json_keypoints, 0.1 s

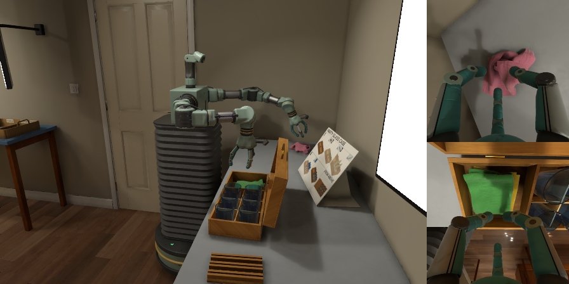R 435 -469 155, 1 0 -100, -51 -86 0, 58, tips 0 -19 147, 16 10 147, -63 36 147. L 740 269 120, 45 11 -89, 8 -99 -8, 48, tips 0 32 147, 28 -16 146, -28 -16 147. Base. Camera 572 -1774 670, -21 93 -29, 98 22 -1
{"right": {"points": [434.3, -468.8, 274.8, 454.7, -435.5, 154.9, 415.4, -502.7, 154.7], "thumb": [0.0, -18.8, 146.6], "index": [16.2, 9.7, 146.9], "middle": [-63.5, 36.4, 146.7]}, "left": {"points": [685.6, 256.2, 226.2, 742.3, 235.6, 117.0, 736.8, 303.0, 122.6], "thumb": [0.0, 32.0, 146.6], "index": [27.6, -15.8, 146.5], "middle": [-27.7, -16.0, 146.9]}, "base": [0.0, 0.0, 0.000]}

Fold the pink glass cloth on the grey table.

{"right": {"points": [434.2, -468.9, 274.8, 454.6, -435.6, 154.9, 415.4, -502.5, 154.8], "index": [16.4, 9.8, 146.9], "middle": [-62.6, 35.9, 146.4]}, "left": {"points": [701.5, 257.6, 209.1, 756.4, 241.2, 98.3, 759.6, 308.2, 111.0], "thumb": [0.0, 32.5, 146.6], "index": [27.7, -15.9, 146.4], "middle": [-27.7, -16.1, 146.8]}, "base": [-0.1, 0.0, 0.001]}
